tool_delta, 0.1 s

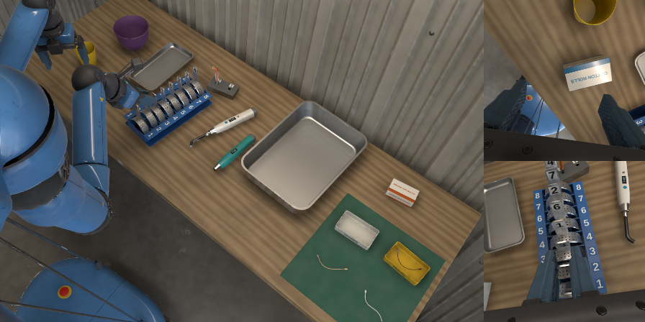R -220 1017 853, 45 78 44, 69 0 -72, 19. L -452 1003 966, 4 100 5, 99 -4 12, 94. Base. Camera 1145, 4 84 54, 100 -4 0

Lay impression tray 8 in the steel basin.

R526500468500500500481 L500500500 B500500500
